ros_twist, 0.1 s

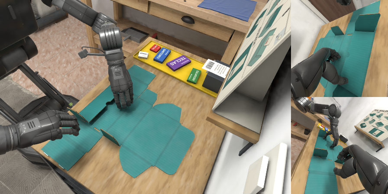R 567 -180 95, 16 38 -91, 34 84 42, 34, tips 15 23 124, 21 71 125, 4 71 125, -12 72 122, -27 74 109. L 587 56 25, 1 11 -99, -72 69 7, 75, tips 15 1 124, 21 -89 126, 4 -90 125, -12 -90 122, -27 -90 109. Base. Camera 889 -317 611, -28 57 -77, 86 51 7

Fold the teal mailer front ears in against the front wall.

right_twist: {linear: {x: 0.048, y: 0.155, z: 0.071}, angular: {x: -0.68, y: -0.10, z: 0.44}}
right_gripper: {position: 0.052}
right_thumb: {thumb_x: 0.000, thumb_y: -0.053, thumb_z: 0.000}
right_index: {index_x: 0.000, index_y: 0.053, index_z: 0.000}
right_middle: {middle_x: 0.000, middle_y: 0.057, middle_z: 0.000}
right_ring: {ring_x: 0.000, ring_y: 0.052, ring_z: 0.000}
right_little: {little_x: 0.000, little_y: 0.057, little_z: 0.000}
left_twist: {linear: {x: -0.002, y: -0.011, z: 0.002}, angular: {x: 0.00, y: 0.00, z: 0.00}}
left_gripper: {position: 0.061}
left_thumb: {thumb_x: 0.000, thumb_y: 0.000, thumb_z: 0.000}
left_index: {index_x: 0.000, index_y: 0.000, index_z: 0.000}
left_middle: {middle_x: 0.000, middle_y: 0.000, middle_z: 0.000}
left_ring: {ring_x: 0.000, ring_y: 0.000, ring_z: 0.000}
left_little: {little_x: 0.000, little_y: 0.000, little_z: 0.000}
cmd_vel: {linear: {x: 0.000, y: 0.000}, angular: {z: 0.00}}
